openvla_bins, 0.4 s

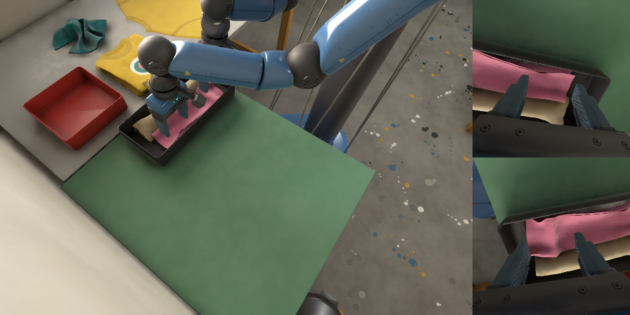R -73 -228 813, -12 59 80, -56 62 -55, 67. L -169 -96 739, -5 49 87, -56 71 -43, 66. Base. Camera 1503, 1 -47 -88

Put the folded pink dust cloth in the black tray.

145 132 107 125 108 112 210 178 136 102 122 98 113 209 128 128 128
